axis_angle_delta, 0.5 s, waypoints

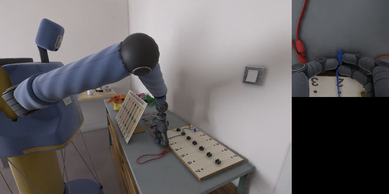R 720 -125 3, 1 0 -100, -23 97 0, 4, tips 0 -17 158, 15 14 160, -15 6 160. Base. Camera 519 -889 566, 13 95 -29, 99 -14 -1

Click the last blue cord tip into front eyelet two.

position: 0.0 0.0 1.0; gripper: 0.0; thumb: 0.0 0.4 -0.1; index: 0.0 -0.2 -0.1; middle: 0.0 0.1 -0.1
base: 0.0 0.1 0.0
